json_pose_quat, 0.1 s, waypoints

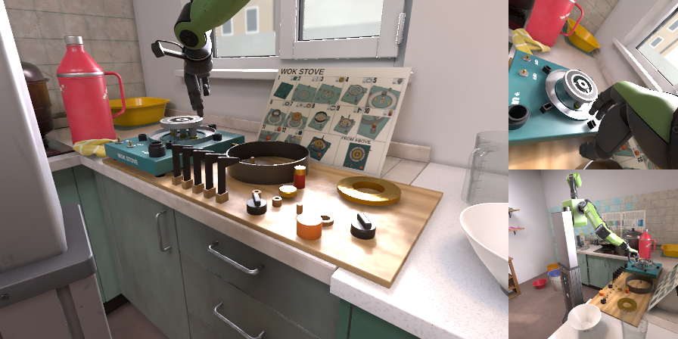R 341 -445 977, 8 -12 -99, 94 -33 12, 50, tips 15 14 124, 23 79 125, 6 79 125, -10 41 66. Base. Camera -389 -131 1097, 78 -52 -35, -56 -83 -2
{"arm": {"position": [0.341, -0.445, 0.977], "rotation": [0.073, 0.815, 0.575, -0.004], "gripper": 0.050, "thumb": [0.015, 0.014, 0.124], "index": [0.023, 0.079, 0.125], "middle": [0.006, 0.079, 0.125], "ring": [-0.010, 0.041, 0.066]}, "base": [0.000, 0.000, 0.000]}

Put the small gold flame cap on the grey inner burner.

{"arm": {"position": [0.332, -0.446, 0.973]}}
